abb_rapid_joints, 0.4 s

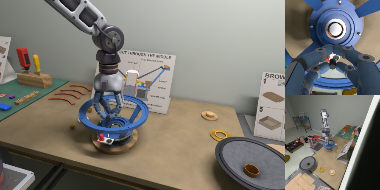R joints 44 11 121 -2 49 38, 601 -296 145, -4 0 -100, 16 -99 -1, 0, tips 19 -5 146, 18 7 146, -18 13 147, -18 -13 147. Torso joints 330. Base. Camera 108 -533 488, 87 21 -45, 26 -96 5
MoveAbsJ [44.3,10.8,121.4,-1.9,49.3,37.6], vmax, fine, tool0;
g_MoveTo 0.0;
Set_thumb [18.6,-5.2,146.3];
Set_index [18.4,6.7,146.2];
Set_middle [-18.4,12.6,146.6];
Set_ring [-18.4,-12.9,146.5];
Set_torso [330.0];
Set_base [0.0,0.0,0.0];

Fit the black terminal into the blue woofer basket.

MoveAbsJ [47.3,14.3,125.5,-3.7,41.6,36.1], vmax, fine, tool0;
Set_thumb [18.6,0.2,143.9];
Set_index [18.4,-1.3,142.7];
Set_middle [-18.4,3.4,143.5];
Set_ring [-18.4,-3.7,143.5];
Set_base [0.1,0.0,0.0];
